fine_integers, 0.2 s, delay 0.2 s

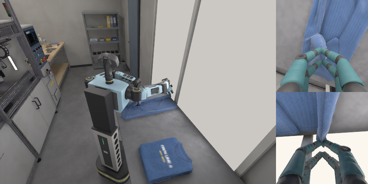R 663 -455 915, 35 -34 -87, 78 62 7, 0, tips 18 -6 131, 19 9 131, -19 6 132, -19 -4 132. L 349 -136 967, 14 1 -99, -54 -84 -9, 0, tips 19 2 131, 19 -7 133, -19 -7 132, -19 7 132. Base. Camera -704 -573 1810, 77 32 -56, 38 -92 1
66294,-45497,91535,11780,23738,-2177,0,1785,-624,13124,1857,890,13127,-1857,551,13188,-1857,-361,13230,34907,-13578,96715,-29577,8769,-2048,0,1860,201,13135,1857,-684,13256,-1857,-730,13242,-1857,747,13247,0,0,0

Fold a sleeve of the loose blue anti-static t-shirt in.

64723,-46762,89276,11922,23681,-1540,0,1820,2231,11161,1857,-3157,9958,-1857,-3425,9800,-1857,3770,9575,32109,-15606,92593,-29888,8680,-2790,0,1804,-2657,11068,1857,3473,9712,-1857,3515,9666,-1857,-3498,9677,-5,-4,-1
